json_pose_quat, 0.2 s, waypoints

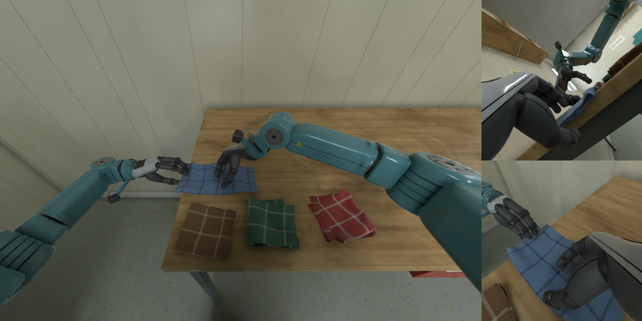R 534 56 828, -46 46 -76, 88 37 -31, 44, tips 15 17 124, 21 76 125, 4 76 125. L 564 192 800, 4 -82 -58, -3 57 -82, 41, tips 15 -19 124, 21 -75 125, 4 -75 125. Base. Head 0 45. Camera 211 0 1226, 71 0 -71, 0 -100 0
{"right": {"position": [0.534, 0.056, 0.828], "rotation": [0.343, -0.559, -0.753, -0.050], "gripper": 0.044, "thumb": [0.015, 0.017, 0.124], "index": [0.021, 0.076, 0.125], "middle": [0.004, 0.076, 0.125]}, "left": {"position": [0.564, 0.192, 0.800], "rotation": [0.012, -0.026, 0.887, -0.461], "gripper": 0.041, "thumb": [0.015, -0.019, 0.124], "index": [0.021, -0.075, 0.125], "middle": [0.004, -0.075, 0.125]}, "base": [0.000, 0.000, 0.000], "head": [0.000, 0.784]}

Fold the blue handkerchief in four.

{"right": {"middle": [0.004, 0.077, 0.125]}, "left": {"position": [0.564, 0.182, 0.801]}}
